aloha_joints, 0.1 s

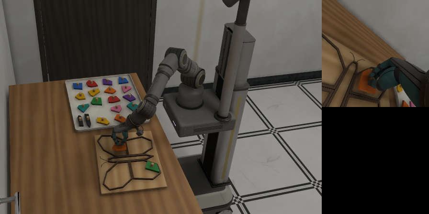R joints -36 39 14 76 -50 64 95, 499 312 869, 0 0 -100, 90 -44 0, 5, tips 13 31 104, 20 48 105, 6 49 105. Torso joints 446. Base. Camera 794 1642 2053, -27 -76 -59, -96 29 6
[-0.633, 0.672, 0.244, 1.329, -0.877, 1.113, 1.655, 0.07, 0.013, 0.031, 0.104, 0.020, 0.048, 0.105, 0.006, 0.049, 0.105, 0.446, 0.000, 0.000, 0.000]

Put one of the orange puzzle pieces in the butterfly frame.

[-0.663, 0.689, 0.220, 1.343, -0.917, 1.110, 1.708, 0.00, 0.014, 0.037, 0.102, 0.019, 0.044, 0.104, 0.006, 0.047, 0.104, 0.446, 0.000, 0.000, 0.000]
